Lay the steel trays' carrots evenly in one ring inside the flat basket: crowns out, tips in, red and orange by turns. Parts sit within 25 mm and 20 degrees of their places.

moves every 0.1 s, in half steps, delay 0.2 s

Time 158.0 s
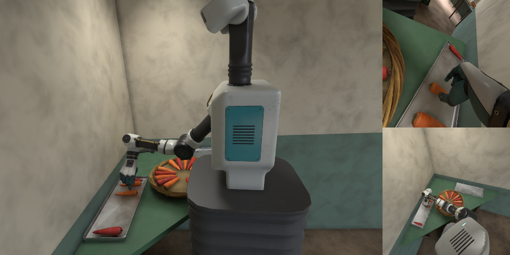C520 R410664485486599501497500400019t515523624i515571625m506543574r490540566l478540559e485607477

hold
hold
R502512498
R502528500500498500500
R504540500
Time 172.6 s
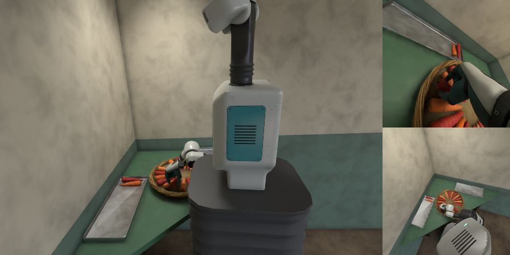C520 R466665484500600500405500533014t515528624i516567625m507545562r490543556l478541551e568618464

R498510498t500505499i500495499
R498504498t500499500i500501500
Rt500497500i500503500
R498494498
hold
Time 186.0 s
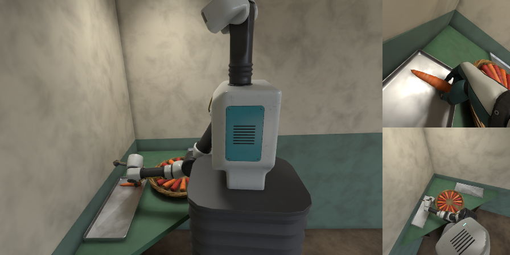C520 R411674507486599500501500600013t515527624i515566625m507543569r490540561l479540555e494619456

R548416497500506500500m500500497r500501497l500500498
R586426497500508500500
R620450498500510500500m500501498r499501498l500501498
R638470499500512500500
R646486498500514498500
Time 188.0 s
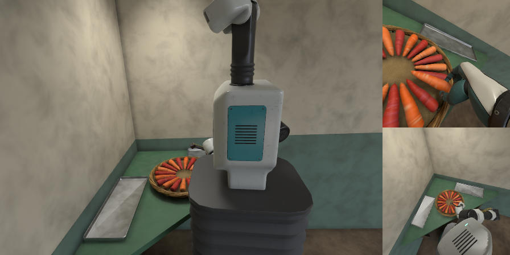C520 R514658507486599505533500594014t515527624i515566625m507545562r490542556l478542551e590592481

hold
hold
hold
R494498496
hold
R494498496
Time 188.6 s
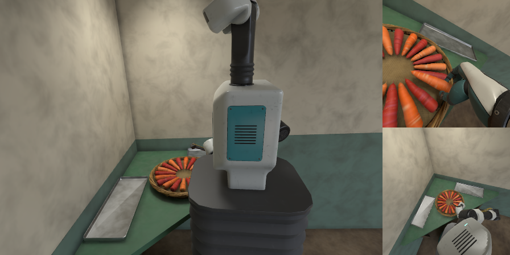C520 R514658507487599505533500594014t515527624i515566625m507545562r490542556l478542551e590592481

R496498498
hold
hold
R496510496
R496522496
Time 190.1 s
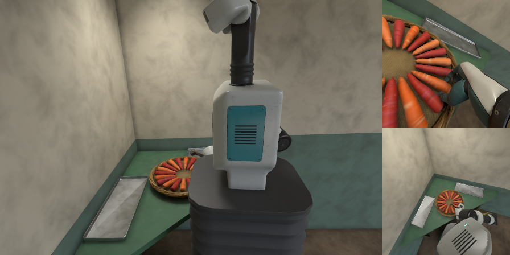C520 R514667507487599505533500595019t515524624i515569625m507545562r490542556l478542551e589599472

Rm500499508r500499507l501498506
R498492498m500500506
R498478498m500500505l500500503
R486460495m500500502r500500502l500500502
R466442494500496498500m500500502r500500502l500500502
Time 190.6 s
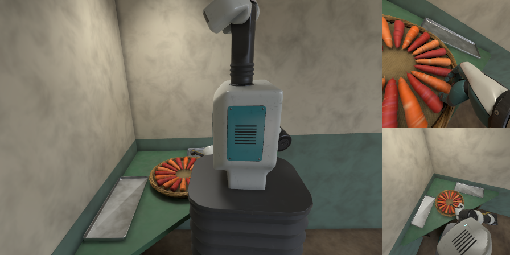C520 R514666507487599505533500594019t515523624i515570625m507544571r490541563l479539557e589598473

R438436493498490496500
R406440491498484496500r500500502
R386448490498482494500t500497500i500503500
R380454488498482494500
R378454488500482494500t500495500i500505500
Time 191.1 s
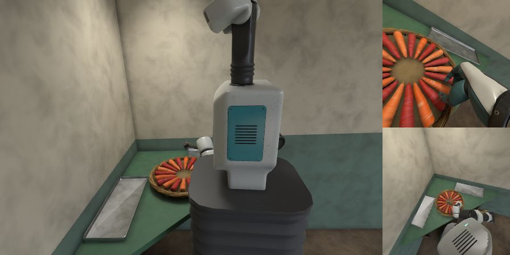C520 R500653505488599503525500597019t515523624i515571625m507543574r490541566l478539559e576609474

R378456488500482494500
R376454487500480494500t500494500i500505500
R374454487498480494500
R374454489500480494500t500494500i500505500
R376454489500480494500
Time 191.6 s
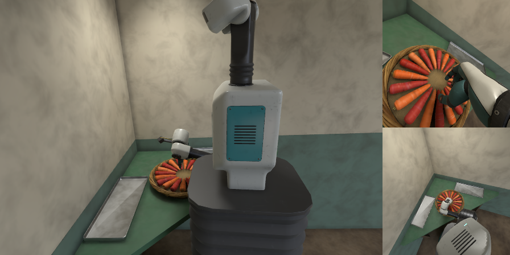C520 R469642503494600501509500600029t515516624i515577625m507543574r490541566l478539559e537627461

R382456488500480494500t500495500i499505500
R394460488500482496500
R418468492500486498500t500495500i500505500
R446478493500492498500
R472486495500496500500
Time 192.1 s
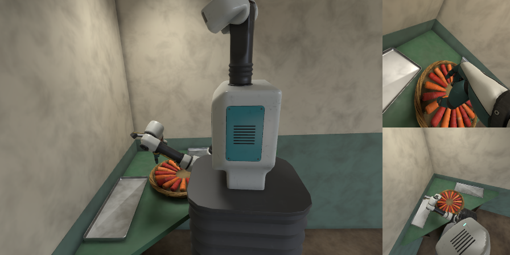C520 R440632500499600500493500600039t515510624i515584625m507543574r490541566l478539559e506624455

R490492497
hold
hold
hold
hold
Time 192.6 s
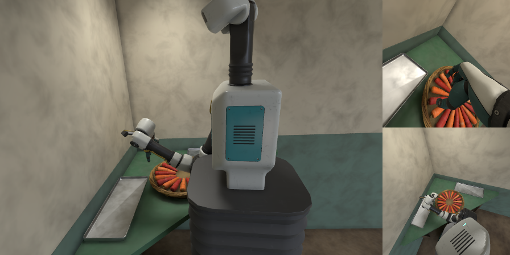C520 R435630500500600499490501599043t515507624i515586625m507543574r490541566l478539559e502623454

R500498496
hold
hold
hold
hold
hold
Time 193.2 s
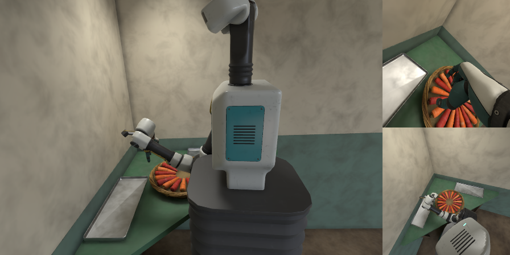C520 R435630500500600499490500600043t515507624i515586625m507543574r490541566l478539559e502623454

hold
hold
hold
hold
hold
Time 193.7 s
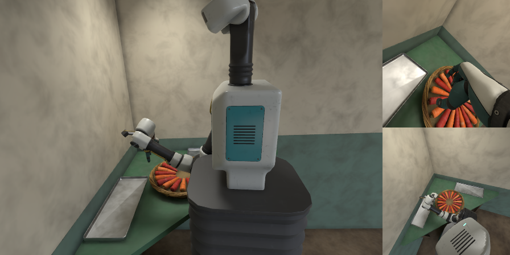C520 R435630500500600499490500600043t515507624i515586625m507543574r490541566l478539559e502623454

done
